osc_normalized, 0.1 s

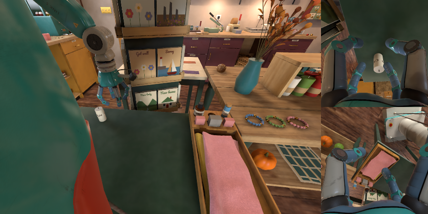R 360 -172 315, 0 2 -100, -57 82 1, 44, tips 0 -29 123, 96 0 109, 0 28 123, -95 0 110. L 235 496 113, 0 0 -100, -6 -100 0, 54, tips 0 34 123, 34 0 123, 0 -33 123, -34 0 123. Base. Head 52 38. Camera 129 68 393, 48 62 -62, 79 -61 0

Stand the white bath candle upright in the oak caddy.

[0.000, 0.000, 0.000, 0.000, 0.000, 0.000, 0.30, 0.000, 0.000, 0.000, 0.000, 0.000, 0.000, 0.000, 0.000, 0.000, 0.000, 0.000, 0.000, -0.101, 0.083, -0.018, 0.000, 0.000, 0.000, 0.15, 0.000, 0.000, 0.000, 0.000, 0.000, 0.000, 0.000, 0.000, 0.000, 0.000, 0.000, 0.000, 0.000, 0.000, 0.000, 0.000, 0.000]
